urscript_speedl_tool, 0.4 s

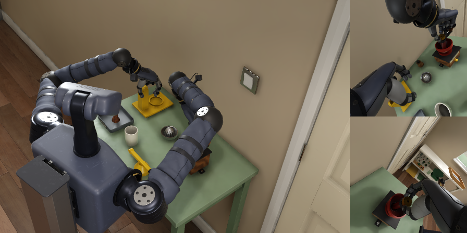R 153 1244 1258, 1 100 0, 71 0 -71, 21, tips 15 28 124, 24 62 125, 6 64 125, -10 43 56, -22 42 51. L -46 1191 1404, 0 100 0, -94 0 -34, 40, tips 14 -19 124, 23 -74 125, 6 -74 125, -10 -41 66, -21 -40 59. Base. Camera 1449, 4 68 73, 100 -5 0

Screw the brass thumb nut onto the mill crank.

speedl(in_tool([-0.001, 0.000, 0.000, 0.01, -0.01, -0.89]), a=5) # right
rq_move(180) # right
set_thumb([-0.002, -0.048, 0.011]) # right
set_index([0.003, 0.027, 0.006]) # right
set_middle([0.000, 0.027, 0.006]) # right
set_ring([0.000, 0.000, 0.000]) # right
set_little([0.000, 0.000, 0.000]) # right
speedl(in_tool([0.000, 0.000, 0.000, 0.00, 0.00, 0.00]), a=5) # left
rq_move(148) # left
set_thumb([0.000, 0.000, 0.000]) # left
set_index([0.000, 0.000, 0.000]) # left
set_middle([0.000, 0.000, 0.000]) # left
set_ring([0.000, 0.000, 0.000]) # left
set_little([0.000, 0.000, 0.000]) # left
set_base([0.000, 0.000, 0.000])
